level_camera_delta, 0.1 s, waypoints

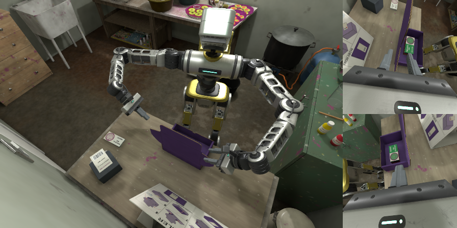R -160 726 526, 66 64 -39, -52 2 -85, 0. L 129 717 310, -65 64 41, 52 -2 85, 38. Base. Camera 969, -4 80 60, 100 5 0

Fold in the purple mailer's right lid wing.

R476504460499501497500 L462536522499500500500 B500500500
